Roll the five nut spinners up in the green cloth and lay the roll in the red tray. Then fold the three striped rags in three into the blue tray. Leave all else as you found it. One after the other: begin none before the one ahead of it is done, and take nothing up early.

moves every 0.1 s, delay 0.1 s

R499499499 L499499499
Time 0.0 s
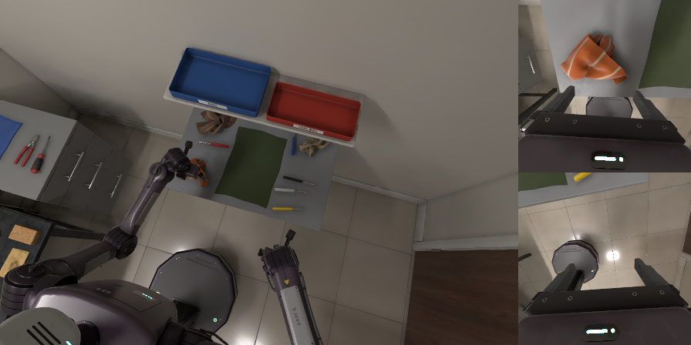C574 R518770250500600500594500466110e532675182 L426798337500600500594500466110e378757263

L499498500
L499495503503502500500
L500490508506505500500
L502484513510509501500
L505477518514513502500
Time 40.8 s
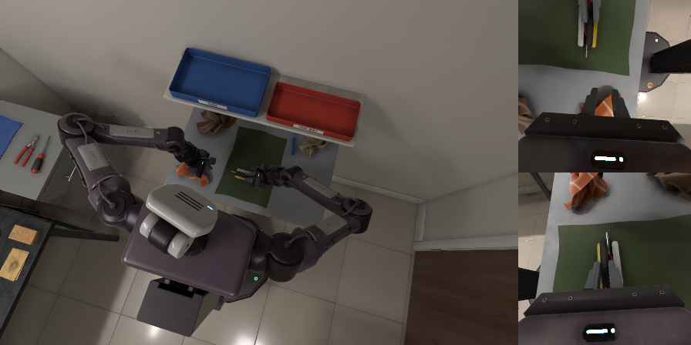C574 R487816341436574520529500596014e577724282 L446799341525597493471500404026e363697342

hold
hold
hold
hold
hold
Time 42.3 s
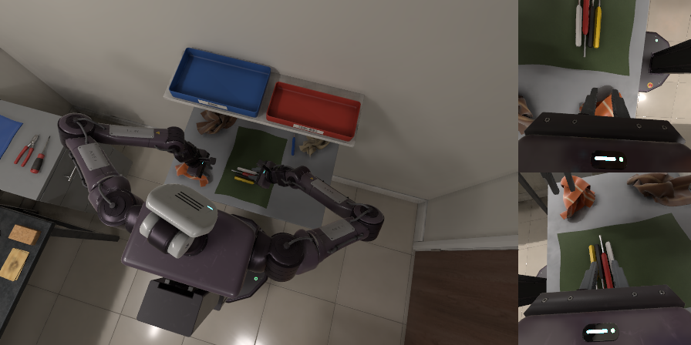C574 R494806343440575529543500590026e582718276 L446799341525597493471500404026e363697342

R519500511500517500500
R519501511501517500500
R519501509501517500500
R520500509500517500500
R520500510500517500500
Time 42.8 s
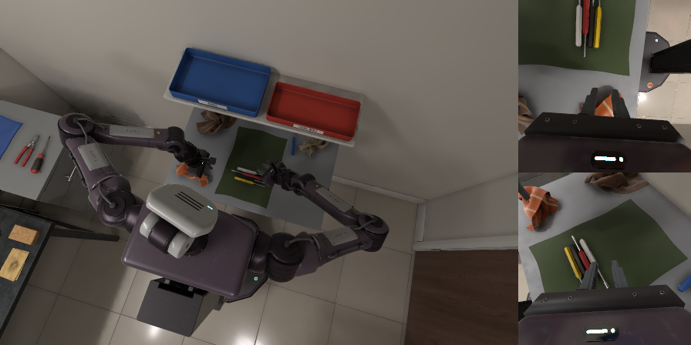C574 R505806348453574547570499571026e585718269 L446799341525597493471500404026e363697342

R520501510500517500500
R520501509500517500500e501499498
R520500510501517500500
R520500510501517500500
R521501508500517500500
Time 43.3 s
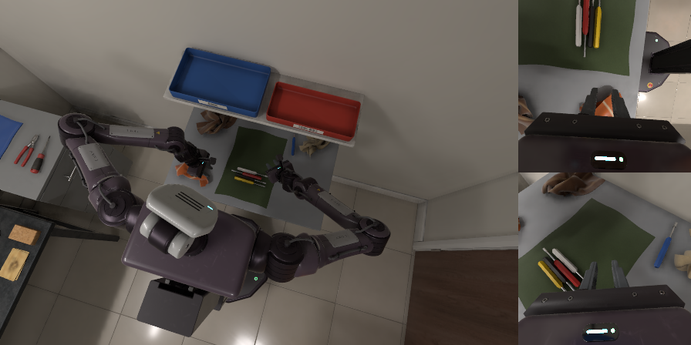C574 R516807354470574560589500545026e586718266 L446799341525597493471500404026e363697342

R521501508500517500500
R521500509500518500500
R520500509500517499500
R520501508500517499500
R521501510500517500500
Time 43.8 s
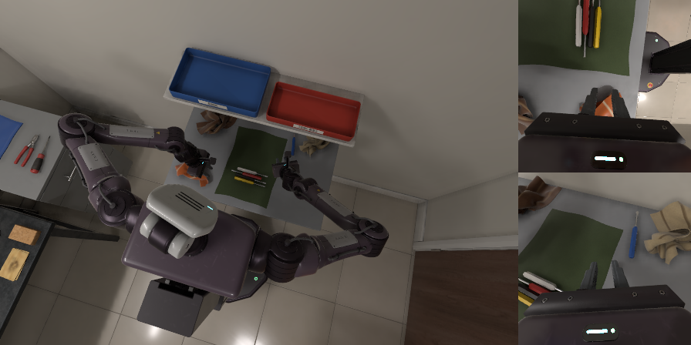C574 R528807360491574566599499514026e585720265 L446799341525597493471500404026e363697342

R522502513500517500500
R520503515500514500500
R516505516500509500500e494505513
R512505516500505500500e495503514
R508505515
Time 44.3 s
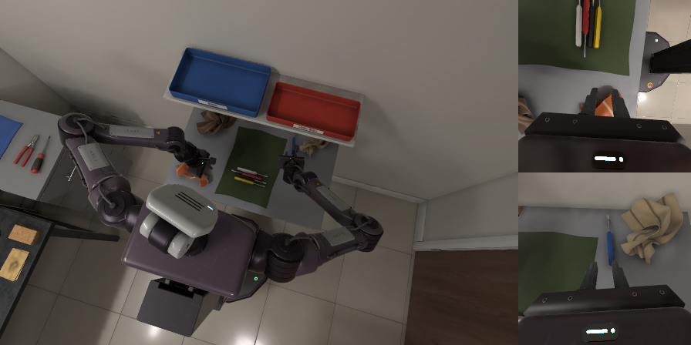C574 R539810368508575566599500489026e583723269 L446799341525597493471500404026e363697342

R506505514
R505504513
R505504513
R505505514
R505505512
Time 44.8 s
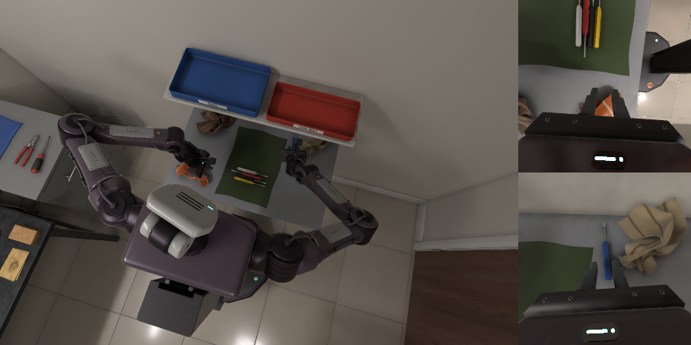C574 R542813376508575566599500488026e580725274 L446799341525597493471500404026e363697342

R504503510
R503501506
hold
hold
R500503500
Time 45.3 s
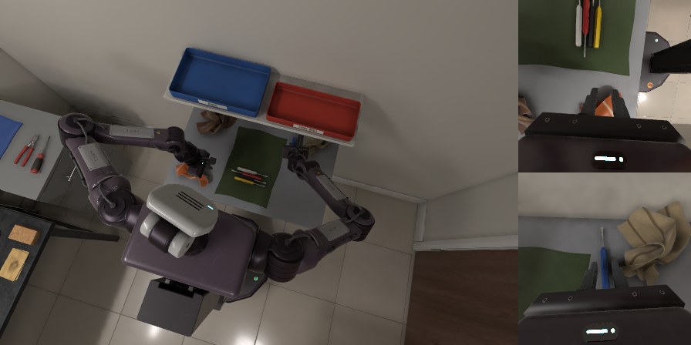C574 R544814380508575566599500488026e578726277 L446799341525597493471500404026e363697342

R500507501
R500510502
R500509502
R500508502
R500506502
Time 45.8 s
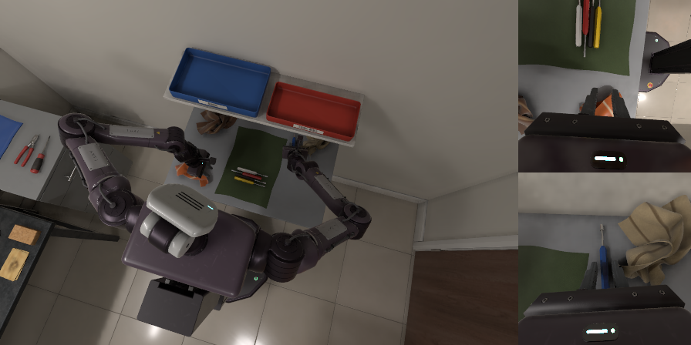C574 R544819381508575566599500488026e577728278 L446799342525597493471500404026e363697342

R501504501
hold
hold
hold
R499499499500501499493
hold
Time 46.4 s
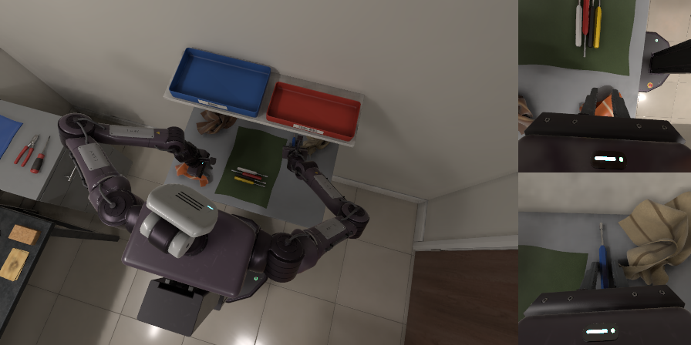C574 R544820382508575566599500488026e576729279 L446799341525597493471500404026e363697342

R499499499501500500500
hold
R501499499500500500500
R500499499500500500493
hold
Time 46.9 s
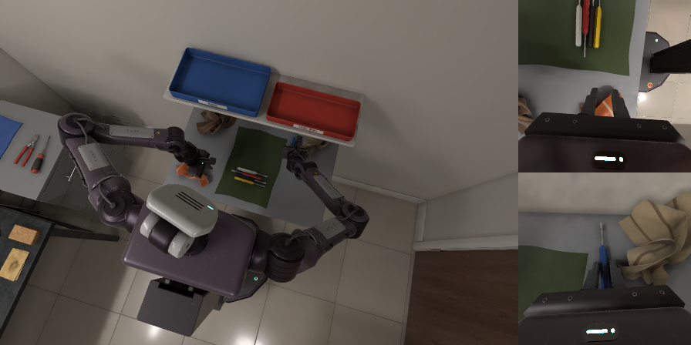C574 R544820382509574566599499488014e576730279 L446799341525597493471500404026e363697342

R500499499500500500495
R500499499
R500499499500500500495
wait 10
R499493497e502495502
R498486495
R496480491500499500500
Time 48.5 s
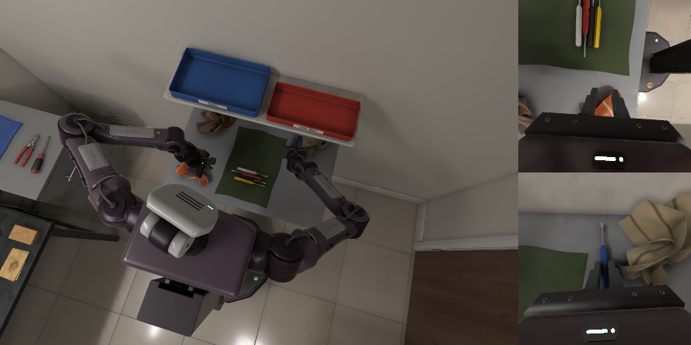C574 R544819382509574566599499488014e576729279 L446799341525597493471500404026e363697342

R493478487500497500500
R488480481500492500500
R483485476500487500500
R479489473500485500500
R478492473500483500500
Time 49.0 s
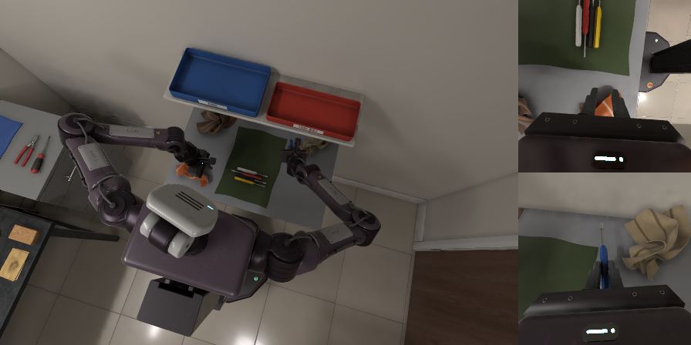C574 R539809373501574567600499499014e582723272 L446799341525597493471500404026e363697342

R478495475500483500500e507490489
R478496479500483501500e505491494
R477497483500483500500
R477500485500483500500
R477500487500483500500
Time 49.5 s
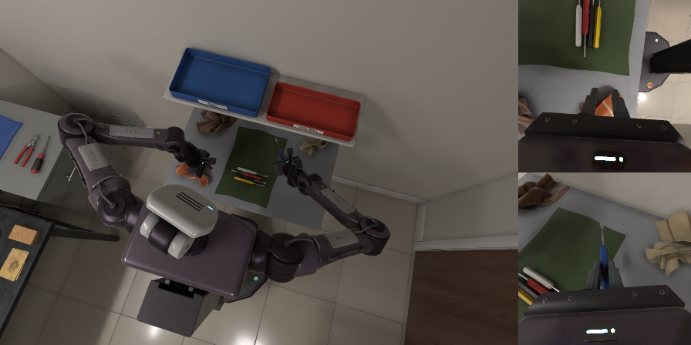C574 R527807361480575564595499531014e585718266 L446799341525597493471500404026e363697342

R477500487500482500500
R477500487500483500500
R478500487500483501500
R478500487500483501500
R478500487500483500500
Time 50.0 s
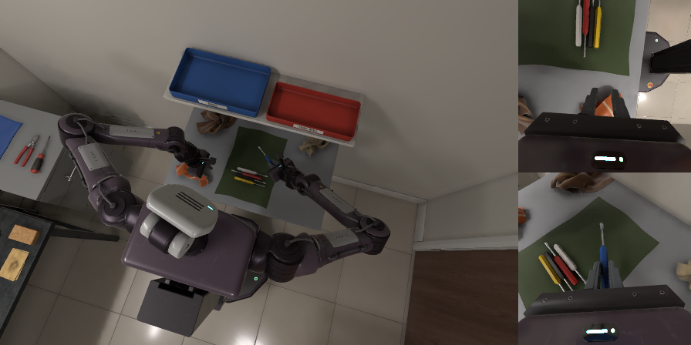C574 R514807354460574554580499560014e585718267 L446799341525597493471500404026e363697342

R478500487500483500500
R478501487500483500500e496499514
R478501487500483500500
R479500487500483500500
R479500486500483500500
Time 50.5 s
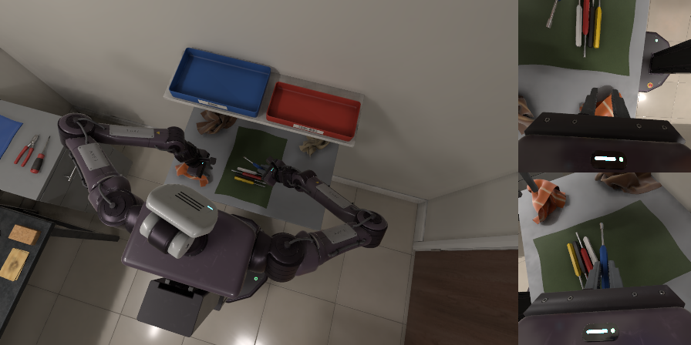C574 R502807348445574538556499583014e584718272 L446799341525597493471500404026e363697342

R480501487500483500500
R482507488500486500500
R486512490500489500500
R492514494500494500500
R498513498500498500500
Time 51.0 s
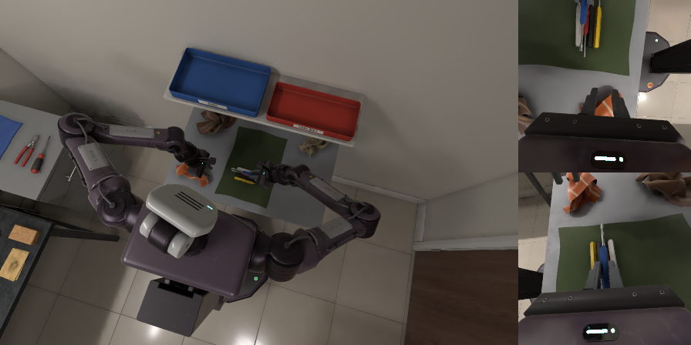C574 R492811341436574521531500595014e580720279 L446799341525597493471500404026e363697342

R500512499
R500509499
R500505499
hold
R500500499
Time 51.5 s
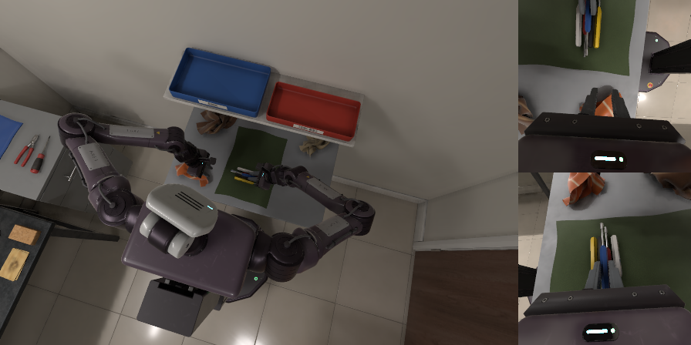C574 R491817341436574520529500596014e578723281 L446799341525597493471500404026e363697342

hold
R500500499500500499516 L500500499500500500504
hold
R500500499500500500500
hold
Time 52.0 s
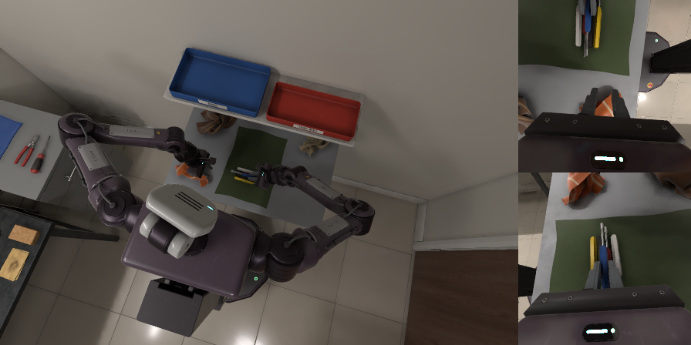C574 R491817341436575520529499596015e578723281 L446800341525597493471500404026e363697342

L500499499
hold
hold
hold
hold
